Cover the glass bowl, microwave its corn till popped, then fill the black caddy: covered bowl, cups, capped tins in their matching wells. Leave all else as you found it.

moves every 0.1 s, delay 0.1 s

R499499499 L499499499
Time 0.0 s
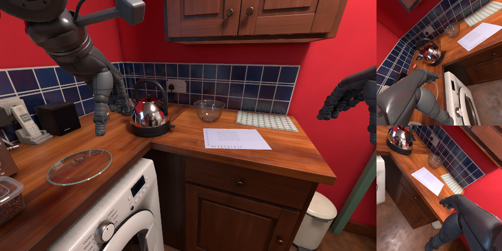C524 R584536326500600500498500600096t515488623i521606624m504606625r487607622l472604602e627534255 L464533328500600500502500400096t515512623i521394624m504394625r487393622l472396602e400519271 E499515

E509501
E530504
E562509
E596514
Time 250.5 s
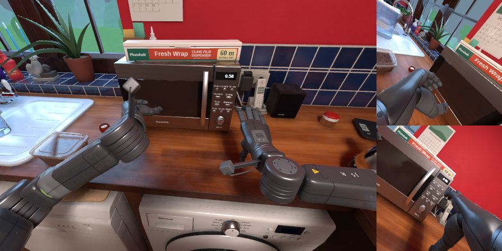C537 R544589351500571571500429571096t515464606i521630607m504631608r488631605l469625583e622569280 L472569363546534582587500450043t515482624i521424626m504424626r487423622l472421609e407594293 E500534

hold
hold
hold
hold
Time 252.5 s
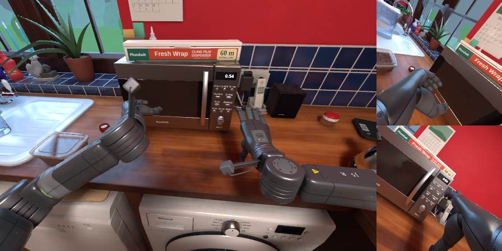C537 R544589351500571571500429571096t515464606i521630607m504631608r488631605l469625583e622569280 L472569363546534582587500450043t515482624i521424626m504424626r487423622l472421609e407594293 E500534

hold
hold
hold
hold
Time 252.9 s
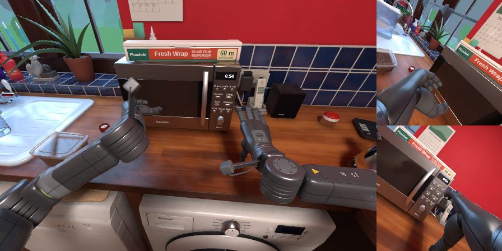C537 R544589351500571571500429571096t515464606i521630607m504631608r488631605l469625583e622569280 L472569363546534582587500450043t515482624i521424626m504424626r487423622l472421609e407594293 E500534

hold
hold
hold
hold
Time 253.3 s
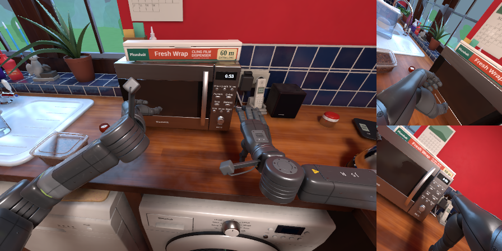C537 R544589351500571571500429571096t515464606i521630607m504631608r488631605l469625583e622569280 L472569363546534582587500450043t515482624i521424626m504424626r487423622l472421609e407594293 E500534

hold
hold
hold
hold
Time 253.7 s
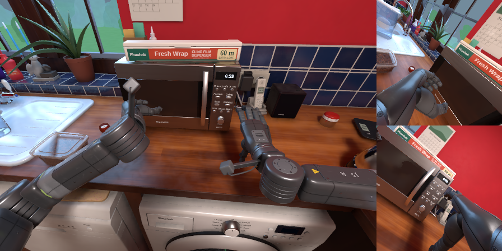C537 R544589351500571571500429571096t515464606i521630607m504631608r488631605l469625583e622569280 L472569363546534582587500450043t515482624i521424626m504424626r487423622l472421609e407594293 E500534

hold
hold
hold
hold
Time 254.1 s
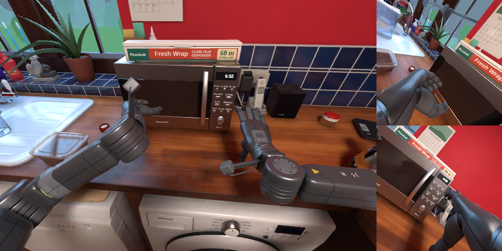C537 R544589351500571571500429571096t515464606i521630607m504631608r488631605l469625583e622569280 L472569363546534582587500450043t515482624i521424626m504424626r487423622l472421609e407594293 E500534

hold
hold
hold
hold
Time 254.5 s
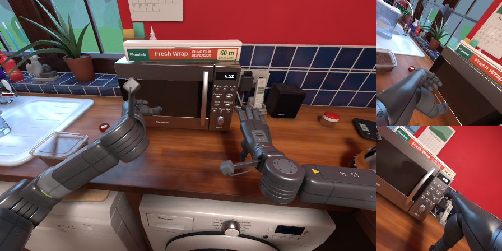C537 R544589351500571571500429571096t515464606i521630607m504631608r488631605l469625583e622569280 L472569363546534582587500450043t515482624i521424626m504424626r487423622l472421609e407594293 E500534

hold
hold
hold
hold
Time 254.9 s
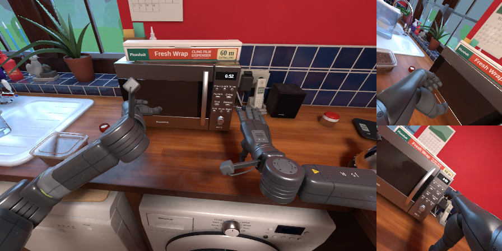C537 R544589351500571571500429571096t515464606i521630607m504631608r488631605l469625583e622569280 L472569363546534582587500450043t515482624i521424626m504424626r487423622l472421609e407594293 E500534

hold
hold
hold
hold
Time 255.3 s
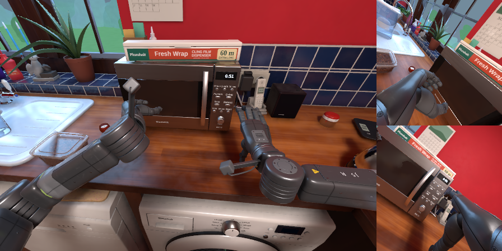C537 R544589351500571571500429571096t515464606i521630607m504631608r488631605l469625583e622569280 L472569363546534582587500450043t515482624i521424626m504424626r487423622l472421609e407594293 E500534

hold
hold
hold
hold
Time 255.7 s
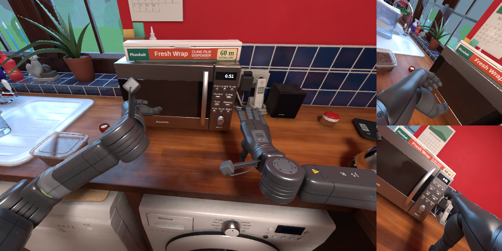C537 R544589351500571571500429571096t515464606i521630607m504631608r488631605l469625583e622569280 L472569363546534582587500450043t515482624i521424626m504424626r487423622l472421609e407594293 E500534

hold
hold
hold
hold
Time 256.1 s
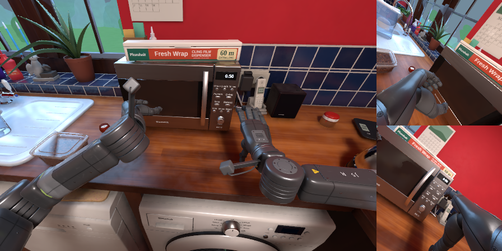C537 R544589351500571571500429571096t515464606i521630607m504631608r488631605l469625583e622569280 L472569363546534582587500450043t515482624i521424626m504424626r487423622l472421609e407594293 E500534

hold
hold
hold
hold
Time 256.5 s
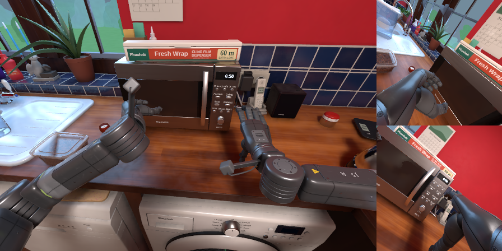C537 R544589351500571571500429571096t515464606i521630607m504631608r488631605l469625583e622569280 L472569363546534582587500450043t515482624i521424626m504424626r487423622l472421609e407594293 E500534

hold
hold
hold
hold
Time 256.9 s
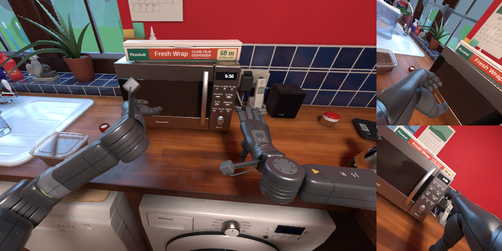C537 R544589351500571571500429571096t515464606i521630607m504631608r488631605l469625583e622569280 L472569363546534582587500450043t515482624i521424626m504424626r487423622l472421609e407594293 E500534

hold
hold
hold
hold
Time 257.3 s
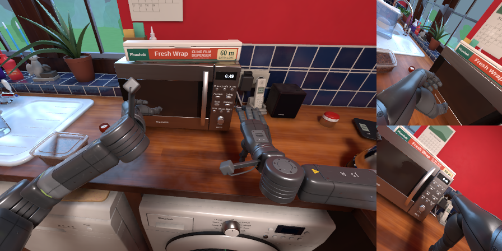C537 R544589351500571571500429571096t515464606i521630607m504631608r488631605l469625583e622569280 L472569363546534582587500450043t515482624i521424626m504424626r487423622l472421609e407594293 E500534

hold
hold
hold
hold
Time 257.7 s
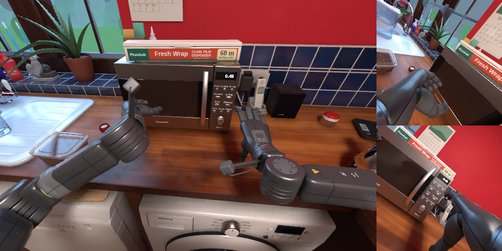C537 R544589351500571571500429571096t515464606i521630607m504631608r488631605l469625583e622569280 L472569363546534582587500450043t515482624i521424626m504424626r487423622l472421609e407594293 E500534

hold
hold
hold
hold
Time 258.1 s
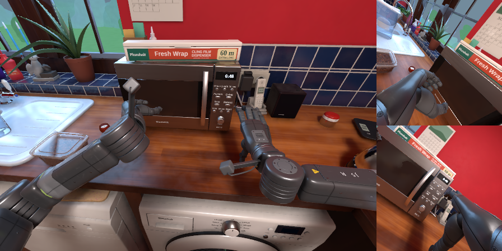C537 R544589351500571571500429571096t515464606i521630607m504631608r488631605l469625583e622569280 L472569363546534582587500450043t515482624i521424626m504424626r487423622l472421609e407594293 E500534

hold
hold
hold
hold
